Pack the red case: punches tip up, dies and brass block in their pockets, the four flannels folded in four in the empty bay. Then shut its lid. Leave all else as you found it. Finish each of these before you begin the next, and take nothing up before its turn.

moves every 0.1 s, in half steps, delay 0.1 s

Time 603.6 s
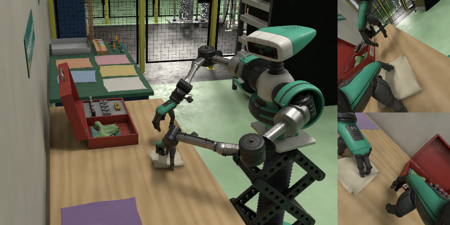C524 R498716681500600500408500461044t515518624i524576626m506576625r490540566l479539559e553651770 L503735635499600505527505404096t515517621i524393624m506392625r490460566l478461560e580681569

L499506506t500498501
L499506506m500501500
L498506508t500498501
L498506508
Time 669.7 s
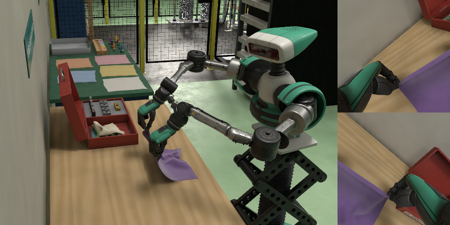C524 R478704652500600500404500473000t515544624i526550626m505545623r490543556l478542551e536649738 L492704596501600500596499526000t516459625i524449626m506453623r490457556l478458551e587667555

R453520489 L454522487
R453520489 L454520487
R455518490 L456516488
R461516489 L459514489
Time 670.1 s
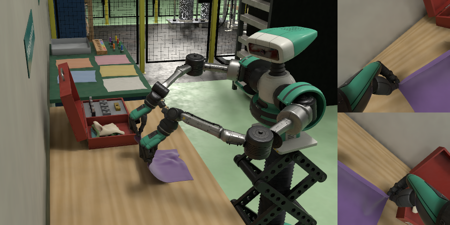C524 R468709649500600500404501473000t515544624i526550626m505545623r490543556l478542551e534652732 L482709593501600500596499526000t516459625i524449626m506453623r490457556l478458551e582669560

R467512492 L467510490
R477506495 L477508495
R484504496 L484504496
R492502498
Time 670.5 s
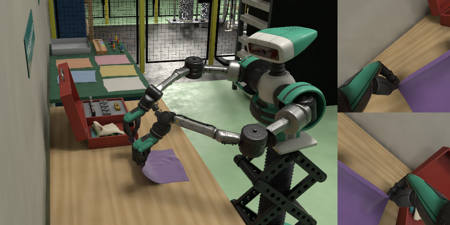C524 R462711647500600500404500473000t515544624i526550626m505545623r490543556l478542551e533654726 L476712591501600500596499526000t516459625i524449626m506453623r490457556l478458551e578669564

hold
hold
hold
hold
R511496505 L510496502
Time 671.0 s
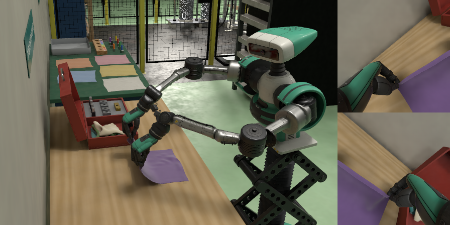C524 R461712647500600500404500473000t515544624i526550626m505545623r490543556l478542551e533654725 L475712591500600500596500526000t516459625i524449626m506453623r490457556l478458551e578669565

R523492507 L523492505e512494482
R539486511 L539486509e521492472
R548482513 L548482513
R554482516 L554484514
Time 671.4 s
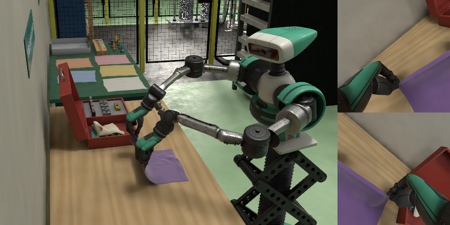C524 R466710649500600500404500474000t515544624i526550626m505545623r490543556l478542551e533653729 L480710593500600500596500527000t516459625i524449626m506453623r490457556l478458551e580669562

R556488517 L556490515500500500500
R556500515 L556500515
R554508514 L556510515
R552516514 L554518514
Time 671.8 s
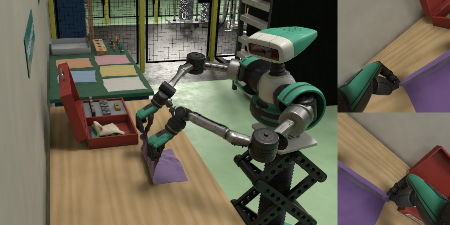C524 R476708652499600500404499474000t515544624i526550626m505545623r490543556l478542551e535652737 L490708595499600500596501527000t516459625i524449626m506453623r490457556l478458551e586669556

R550522515 L552522514
R550526514 L550526515e525506481
R550528514e509504525 L548528513e522504485
R548530513e509504523 L546530513
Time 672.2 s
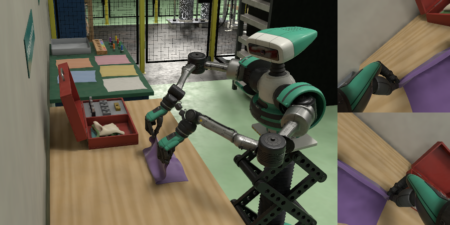C524 R487713655500600500404500474000t515544624i526550626m505545623r490543556l478542551e537653743 L500713598499600500596501527000t516459625i524449626m506453623r490457556l478458551e592671552

R546532513e509506523 L546532513
R544536512 L546536513
R542538512 L544538512
R541538511 L541538511
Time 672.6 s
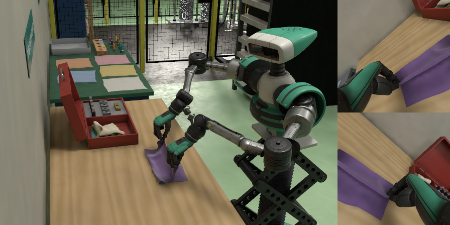C524 R497720658500600500404500474000t515544624i526550626m505545623r490543556l478542551e539654747 L511721601499600500596501527000t516459625i524449626m506453623r490457556l478458551e597673549

R539540511 L537540510
R531540509 L529540509
R519536506 L521536507
R512530503 L512528503
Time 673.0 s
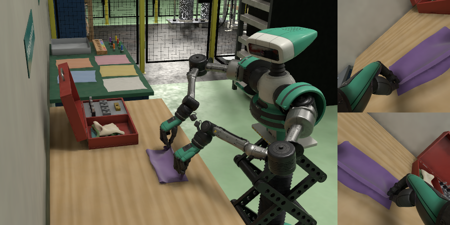C524 R504728660500600500404500474000t515544624i526550626m505545623r490543556l478542551e540658749 L518729603499600500596501527000t516459625i524449626m506453623r490457556l478458551e601677547

R506522501 L508520502
R504510501 L504510501
L502504500
hold
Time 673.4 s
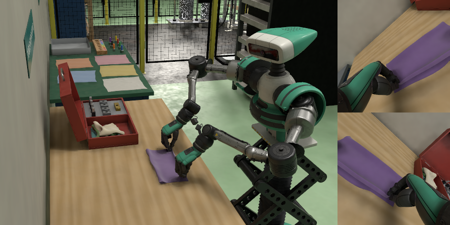C524 R505732660500600500404500473000t515544624i526550626m505545623r490543556l478542551e540660749 L519732604500600500596500527000t516459625i524449626m506453623r490457556l478458551e602678547

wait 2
Rt504526487i494487494m500494496r499500501l500500501 Lt503471486i496515493m499508495r500501501
R500500500t502508495i498500499m501506500r500498503 Lt501489494i499502498m500496499r500502503l501502503
Rt500487500i499513500m501515502r500498505l501498505 Lt500509499i501487501m501482502r500501505l501502506
Rt499479501i500516500m500522503r500498508l501497507 Lt501518500i502483501m501478503r500502506l501502507
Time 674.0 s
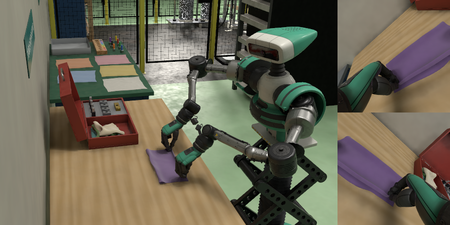C524 R505732660500600500404500474000t516545624i525553626m507547623r490542557l478542551e540660749 L519732604500600500596500526000t514459625i522448626m504453622r490458557l478458552e602678548

Rt498476501i499518499m500518503 Lt499521501i501480500m502478503r500501504l500501505
Rt499486500i499510499m499511501l500499504 Lt499513501i500490499m501490501r500500502l500501503
Rt500496500i499503499r500500502 Lt500504500i500497499m500497500r500500502
Ri500498500 Lt500499500i500502499m500501500r500500502
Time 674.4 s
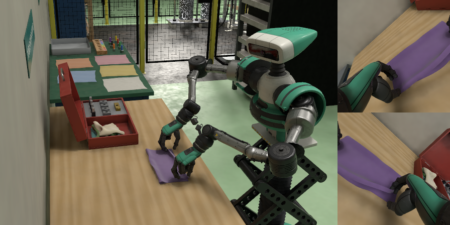C524 R505732660500600500404500474031t515523624i524571626m507567625r490540565l479539558e540660749 L519732604500600500596500526034t515477624i524429626m507429625r490459563l479461558e602678547

Rm500501500 Lr500500502
Rt500501500i500499500 Lm500501500r500500502
hold
Lr500501501
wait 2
R500494500t500494500i500506500m500506500 L502480500500504500500t500506500i500494500m500495500
R500488500m500507500 L502464500500510500500t500510500i500490500m500491500
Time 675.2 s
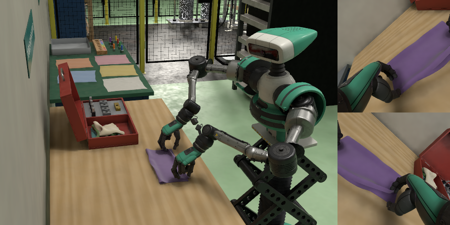C524 R505732660500600500404500474031t515523624i524570625m506569625r490540566l479539559e540660749 L519732604500600500596500526031t515476624i524431625m506430625r490460566l479461559e602678547

R502482500 L498456500500520500500t500509500
R502478500i500502500 L494464499500530500500m500495500e509474488
R502476500 L492474498500534500500e511476488
R502476502 L493484496500536500500
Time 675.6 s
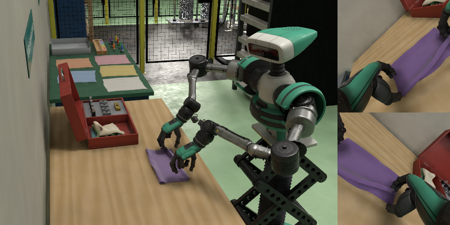C524 R505729660500600500404500473043t515518624i524576625m506576625r490540566l479539559e540659750 L519725604500600500599500514049t515485625i524421625m506421625r490460566l479461559e603675546

R498476508 L490488498500536500500
R497478512 L490490498500536500500
R496482516498498500500 L490490500502536500500
R494484517498496502500 L490490498502536502500
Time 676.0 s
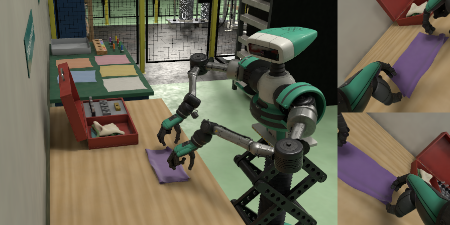C524 R505725661500600500404500474044t515518624i524576625m506576625r490540566l479539559e541657752 L517722603500600499599500488050t515486625i524421625m506421625r490460566l479461559e605672544

R493488521500494500500 L490492500502536502500
R493490521 L490494500500536500500
R493492521500496500500 L488496499500536500500
R493492521500496500500 L488496499500536500500
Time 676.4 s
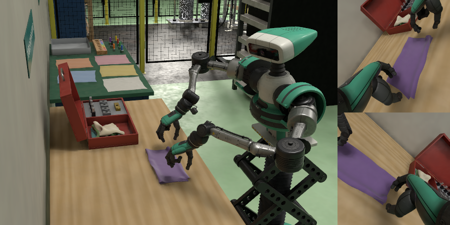C524 R504722665500600500404500471044t515518624i524576625m506576625r490540566l479539559e544656756 L515721603500600500593500464050t515486625i524421625m506421625r490460566l479461559e605671544

R493492523500496500500 L489498502500536500500
R493492523500496500500 L489500502500536500500e484496507
R493492523500496500500 L489502502500536500500
R493492521500496500500 L489502502502536502500
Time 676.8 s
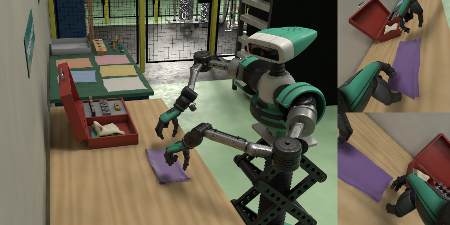C524 R502721670500600500405500468044t515518624i524576625m506576625r490540566l479539559e547656760 L512721603500600500581500441050t515486625i524421625m506421625r490460566l479461559e603671545

R493492521500496500500 L489504504502536502500
R493492523500496500500 L487506501500536500500
R493492523500496500500 L487506503500536500500
R493492523500496500500 L489506504500536500500
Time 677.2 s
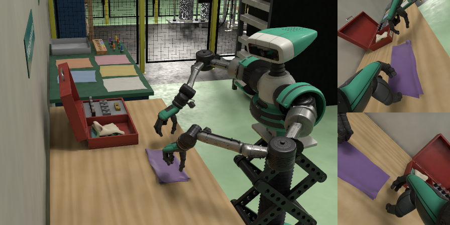C524 R501719673500600500406500466044t515518624i524576625m506576625r490540566l479539559e550655764 L510721604499600500566501425050t515486625i524421625m506421625r490460566l479461559e599672547

R493492521500496500500 L489506504500536500500
R493492521500496500500 L489506502500536500500
R494492519500496500500 L489504502500532502500
R494494517 L491504502500526502500
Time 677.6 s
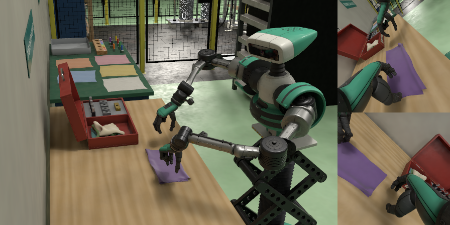C524 R499718678500600499407500462044t515518624i524576625m506576625r490540566l479539559e553655767 L508723604500600501542501409050t515486625i524421625m506421625r490460566l479461559e593674552

R497494512500498500500 L493504503498518500500
R498496508 L496502501498514500500
L498500502
hold
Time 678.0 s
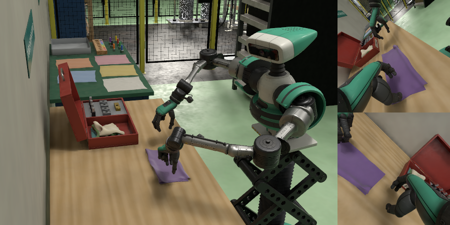C524 R498716681500600499408500461044t515518624i524576625m506576625r490540566l479539559e555655769 L506724605500600500528500404050t515486625i524421625m506421625r490460566l479461559e589675555

hold
hold
L499506504
L499514506502500500500
L500526510e497506505
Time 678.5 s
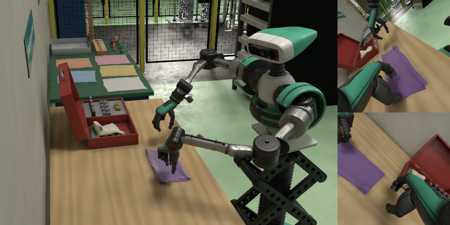C524 R498716681500600499408500461044t515518624i524576625m506576625r490540566l479539559e555655769 L506724605500600500527500404050t515486625i524421625m506421625r490460566l479461559e588675556

L499532512e497506505
L500532510
L499528504
L500522502
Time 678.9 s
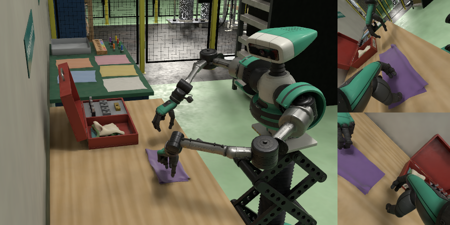C524 R498717681500600499408500461044t515518624i524576625m506576625r490540566l479539559e555655769 L506730607500600501526501404050t515486625i524421625m506421625r490460566l479461559e588677557

L500516500
L500508500
hold
hold
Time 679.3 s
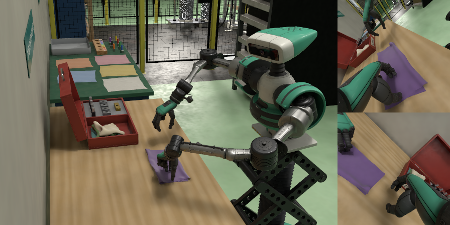C524 R498717681500600499408500461044t515518624i524576625m506576625r490540566l479539559e555655769 L505734607500600501527501404050t515486625i524421625m506421625r490460566l479461559e588678557

hold
L502502500
L502506500
L500508500
L500510500
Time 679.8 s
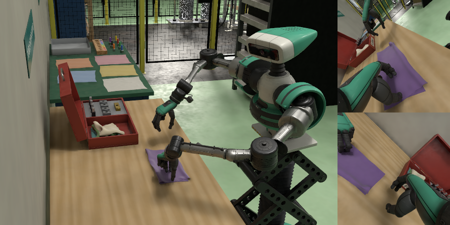C524 R498717681500600499408500461044t515518624i524576625m506576625r490540566l479539559e555655769 L506734607499600501527501404050t515486625i524421625m506421625r490460566l479461559e588679557

L500512500
hold
R498500500
L500510498502500498500
Lt500499500
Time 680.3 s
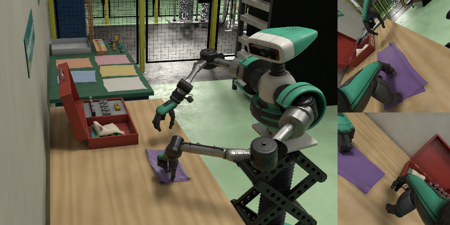C524 R498716681500600499408500461044t515518624i524576625m506576625r490540566l479539559e555655769 L505735607499600500527500404051t515486624i524421625m506421625r490460566l479461559e587679558

hold
hold
Lt500495500i500505500m500505500
hold
Li500505500m500505500
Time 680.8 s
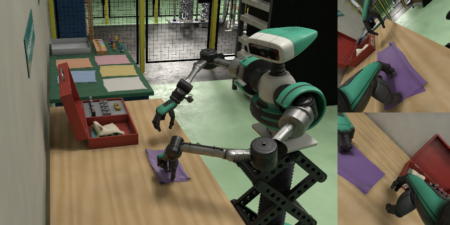C524 R498716681500600499408500461044t515518624i524576625m506576625r490540566l479539559e555655769 L505735607499600500527501404048t515486624i524423625m506423625r490460566l479461559e587679558

L502512500t500495500i500505500m500505500
Li500505500m500505500
L502510500t500499500i500505500m500505500
Li500505500m500505500
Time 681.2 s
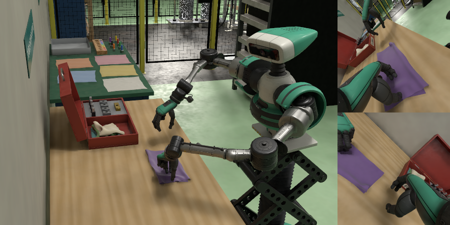C524 R498716681500600499408500461044t515518624i524576625m506576625r490540566l479539559e555655769 L505735607499600500527500404042t515485624i524429625m506429625r490460566l479461559e588679558

Li500505500m500505500
Lt500499500i500505500m500505500
Li500505500m500505500
Li500505500m500505500
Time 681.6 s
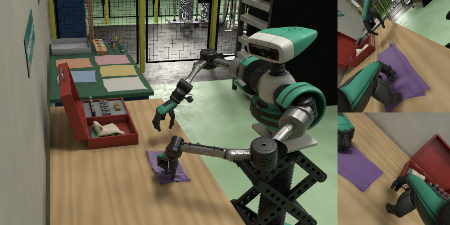C524 R498716681500600499408500461044t515518624i524576625m506576625r490540566l479539559e555655769 L505735607499600500527501404038t515486624i524433625m506434625r490460566l479461559e588679558

Li500505500m500505500
L500512500i500505500m500505500
Li500505500m500505500
Li500505500m500506500
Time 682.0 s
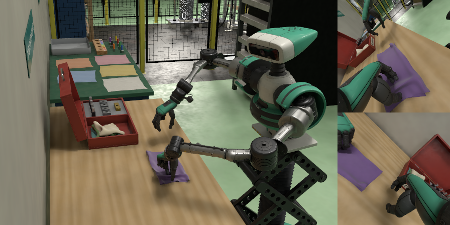C524 R498716681500600499408500461044t515518624i524576625m506576625r490540566l479539559e555655769 L505734608499600501527501404032t515486624i524440626m507440626r490460566l479461559e587679558

Li500506500m500506500
L500510498i500506500m500506500
Li500506500m500506500
Li500506499m500506499
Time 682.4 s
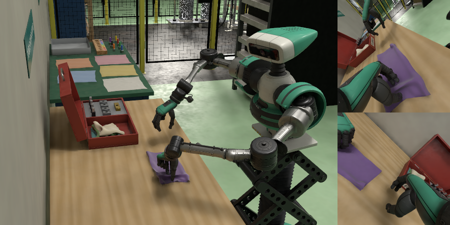C524 R498716681500600499408500461044t515518624i524576625m506576625r490540566l479539559e555655769 L505734608499600501527501404025t515486624i524447626m507447626r490460566l479461559e587679558

L502512498i500506499m500506500
Lt501482498i498506498m499506497r500500499
Lt502469493i496510495m498510493r500500497l501499498
Lt504458487i495515493m498514490
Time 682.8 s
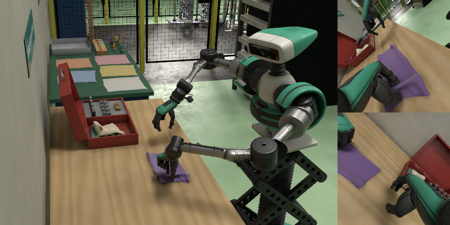C524 R498716681500600499408500461044t515518624i524576625m506576625r490540566l479539559e555655769 L505735607499600500527501404011t515480624i523454624m506454624r490460565l479461559e588679558

Li496513493m498513492r500500497l501500497
Lm498512494r500500497l500500498
Lt504468488i496512493l500500498
Lm498512493r500500497l500500498
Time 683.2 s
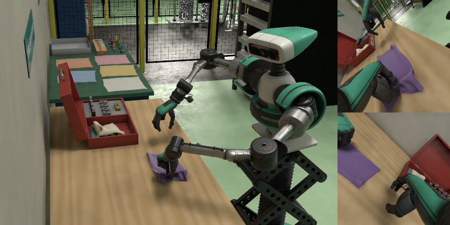C524 R498716681500600499408500461044t515518624i524576625m506576625r490540566l479539559e555655769 L505735607499600501527501404000t515472623i522457623m505457622r490460562l479460556e588679558

Lt504467488r500500497l500499498
Lt504466487i495512494l500499498
Lr500499498l500499498
L502512500t504466486r500499498l500499498
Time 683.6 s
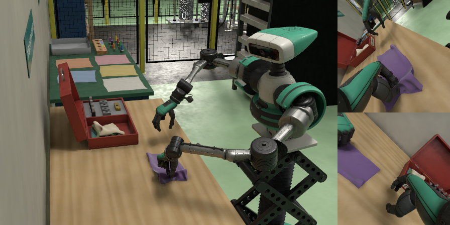C524 R498716681500600499408500461044t515518624i524576625m506576625r490540566l479539559e555655769 L505735607499600501527501404000t515471623i523457623m506457623r490460559l479459553e588679558

hold
Lr499499499l500499498
L502510500
Lr499499499
Lr500498499
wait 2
L500498500
L502496500500500498500
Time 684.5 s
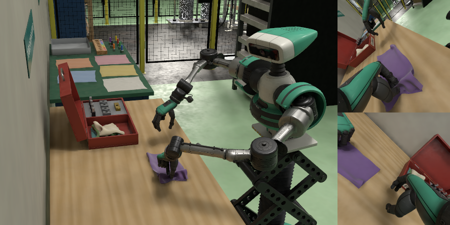C524 R498716681500600499408500461044t515518624i524576625m506576625r490540566l479539559e555655769 L505735607499600501527501404000t515471624i523457623m506457623r490457556l478458550e588679558

L502486502
L502476502
L499466504500500500500
L499464506
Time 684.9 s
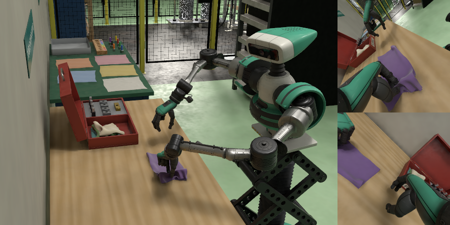C524 R498716681500600499408500461044t515518624i524576625m506576625r490540566l479539559e555655769 L506732608500600501527501404000t515471624i523457623m506457623r490457556l478458550e588678557

L498468508
L499476506
L499482504
L499486504
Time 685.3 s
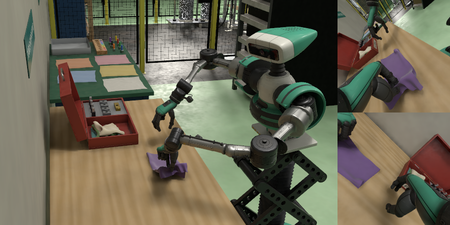C524 R498716681500600499408500461044t515518624i524576625m506576625r490540566l479539559e555655769 L505726609500600501527501404000t515471624i523457623m506457623r490457556l478458550e587676557

hold
hold
hold
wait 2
L499490504
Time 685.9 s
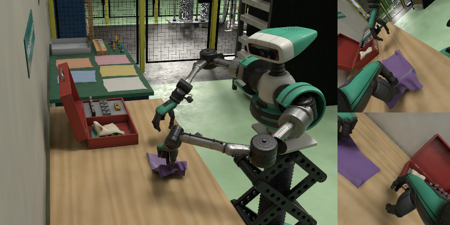C524 R498716681500600499408500461044t515518624i524576625m506576625r490540566l479539559e555655769 L505724609500600501527501404000t515471624i523457623m506457623r490457556l478458550e587675557

L498480510498502500500
L496468519
L494466527498500500500
L490466535496500499500
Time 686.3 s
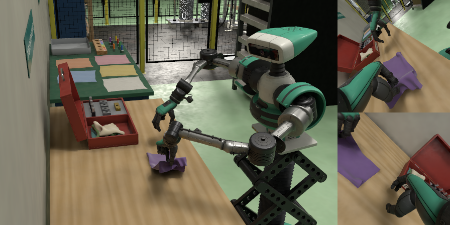C524 R498716681500600499408500461044t515518624i524576625m506576625r490540566l479539559e555655769 L504720612501600500526500403000t515471624i523457623m506457623r490457556l478458550e585674558

L488472542494500499500e475478521
L487484546492500498500
L487496548490500498500
L486506550488500497500
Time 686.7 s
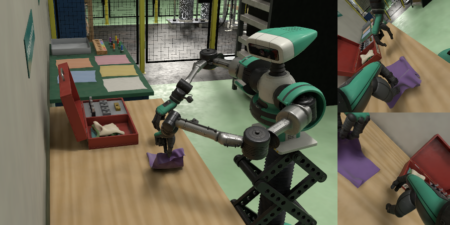C524 R498716681500600499408500461044t515518624i524576625m506576625r490540566l479539559e555655769 L502715620502600495526495404000t515471624i523457623m506457623r490457556l478458550e580670562

L487512548488500497500
L487518546490500498500
L488524544490500498500
L490526545492500498500
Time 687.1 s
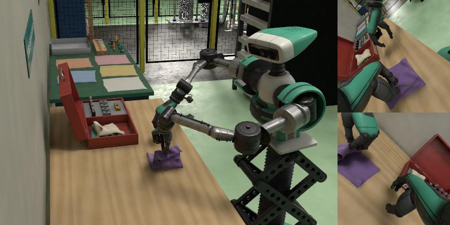C524 R498716681500600499408500461044t515518624i524576625m506576625r490540566l479539559e555655769 L499718630504599488526487404000t515471624i523457623m506457623r490457556l478458550e574669570

L491528541494500501500
L491532539496500501500
L490534535496500501500
L491532529498500500500e489504528
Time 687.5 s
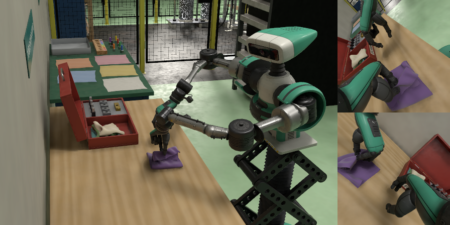C524 R498716681500600499408500461044t515518624i524576625m506576625r490540566l479539559e555655769 L497724638505599484526483405000t515471624i523457623m506457623r490457556l478458550e570671578

L496530519
L497524512
L501518506
L500510502
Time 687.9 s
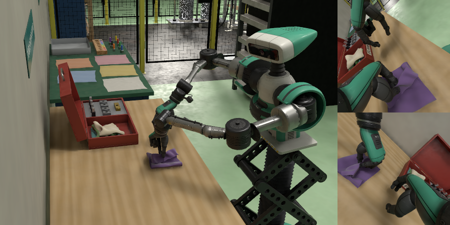C524 R498716681500600499408500461044t515518624i524576625m506576625r490540566l479539559e555655769 L496730641505598483526482405000t515471624i523457623m506457623r490457556l478458550e568672583

hold
hold
hold
Lt503469488i496509495m498509493r500500501l500500501
Lt502482495i500497500m500496498r500502503
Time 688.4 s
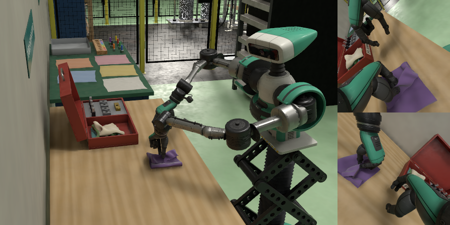C524 R498716681500600499408500461044t515518624i524576625m506576625r490540566l479539559e555655769 L496731642505598483526482405000t515471624i523457623m506457623r490457556l478458550e568673584

Lt500497500i501484502m500482502r500501505l501503505
Lt499503501i501481502m500480502r500502505l501503508
Lt499508502i501481501m500481502r500501504
Lt499507501i499489500m500490500r500500502
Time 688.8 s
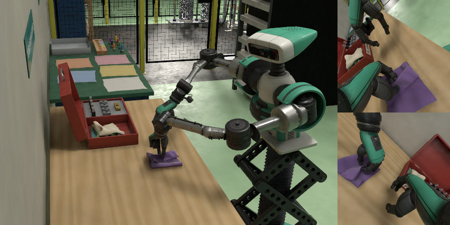C524 R498716681500600499408500461044t515518624i524576625m506576625r490540566l479539559e555655769 L496731642505598483526482405014t515469624i524440625m506439625r490459561l479461557e568673584

Lt500503500i499496500m500497500r500500502
Lr500500502l500500501
Lr500500502
Lm500501500r500500502
hold
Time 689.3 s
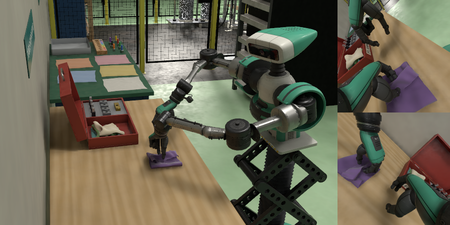C524 R498716681500600499408500461044t515518624i524576625m506576625r490540566l479539559e555655769 L496731641505598483526482405025t515473624i523433626m506433625r490459564l478461560e568673584

hold
L500486500504500501500
L503472497508500502500
L506456485513500505500
L510452474517500506500
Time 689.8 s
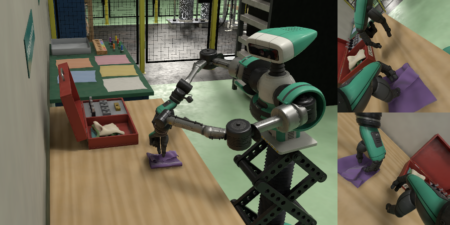C524 R498716681500600499408500461044t515518624i524576625m506576625r490540566l479539559e555655769 L496728641504599486526486404025t515473624i523433626m506434625r490459565l478461560e569673582

L516462456521498505500
L523480446521500505500
L521500445518500504500
L518512457514500503500e534514459
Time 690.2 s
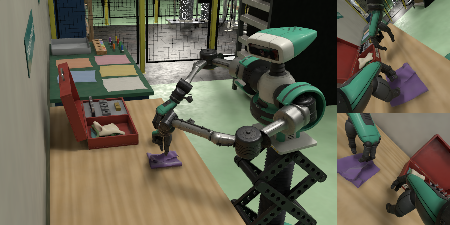C524 R498716681500600499408500461044t515518624i524576625m506576625r490540566l479539559e555655769 L499721633499600500526501404025t515473624i523433626m506434625r490459565l478461560e575674571

L513516470510500500500
L509512479506500501500
L505508489
hold
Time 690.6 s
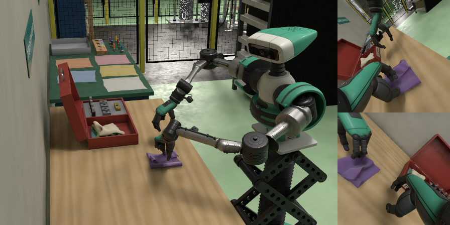C524 R498716681500600499408500461044t515518624i524576625m506576625r490540566l479539559e555655769 L502724627498600506526507404025t515473624i523433626m506434625r490459565l478461560e581677564

hold
hold
L502502502t500498500i500503500m500502500
L503508503t500496500i500506500m500505500
L505516505500500498500
